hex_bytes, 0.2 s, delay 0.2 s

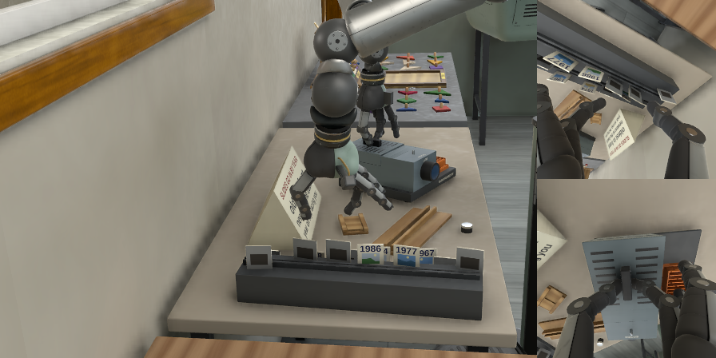R 234 577 1865, -1 100 2, 66 0 75, 6, tips 0 -13 143, 23 79 145, 0 11 146, -23 79 145. L 77 509 1242, -5 96 27, -98 0 -18, 59, tips 0 39 145, 23 -102 129, 0 -37 146, -23 -102 129. Base. Camera 702, -2 34 94, 100 6 0

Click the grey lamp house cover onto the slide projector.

8077FB810800800800FFF80080080080080080080080080080080080080080080080080080086A800800800800800800800800800800800800800800800
